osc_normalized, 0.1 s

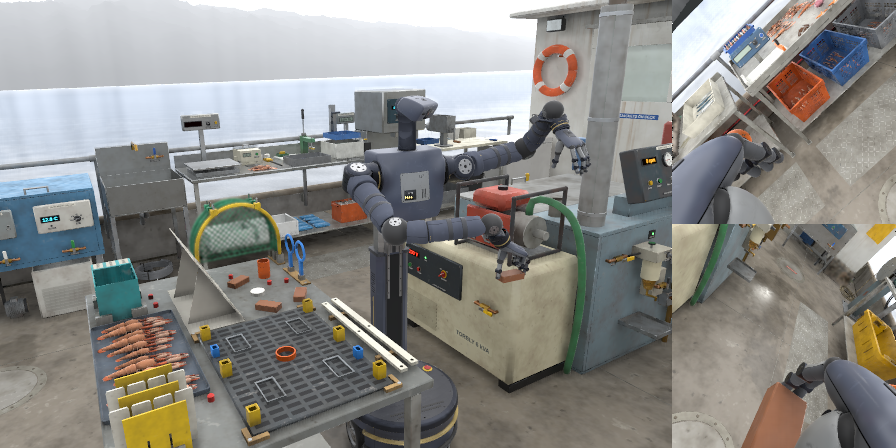R 487 175 145, 0 0 -100, 0 100 0, 84, tips 15 -3 125, 24 96 125, 6 97 126, -10 43 56, -22 42 51. L 417 446 479, 0 0 -100, -100 0 0, 96, tips 15 12 123, 21 -106 124, 4 -106 125, -13 -107 122, -28 -104 102. Base. Camera 1775 -920 829, -90 32 -29, 34 94 -3

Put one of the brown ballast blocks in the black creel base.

[0.000, 0.000, 0.000, 0.000, 0.000, 0.000, -0.45, 0.000, 0.000, 0.000, 0.000, 0.000, 0.000, 0.000, 0.000, 0.000, 0.000, 0.000, 0.000, 0.000, 0.000, 0.000, -0.001, -0.002, 0.002, 0.000, 0.000, 0.000, -1.00, 0.000, 0.000, 0.000, 0.000, 0.000, 0.000, 0.000, 0.000, 0.000, 0.000, 0.000, 0.000, 0.000, 0.000, 0.000, 0.183, -0.002, -0.032]
